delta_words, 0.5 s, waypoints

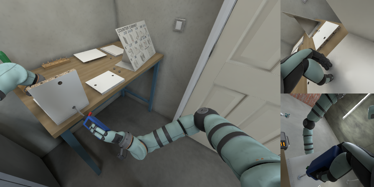R -159 398 230, -84 -4 54, -25 -86 -45, 37, tips 11 11 104, 19 60 105, 4 61 106. L -388 414 416, 0 100 1, -57 1 -82, 14, tips 6 -26 103, 19 -52 104, 6 -53 104. Base. Head -14 32. Camera 441, 3 68 74, 100 -4 0

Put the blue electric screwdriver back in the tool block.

R right 16 near 10 tipleft 1 close 15t502516498i499488496m500491498 L right 1 down 13 tipnear 1 close 3t507497500i501499501m500500500 B500500500
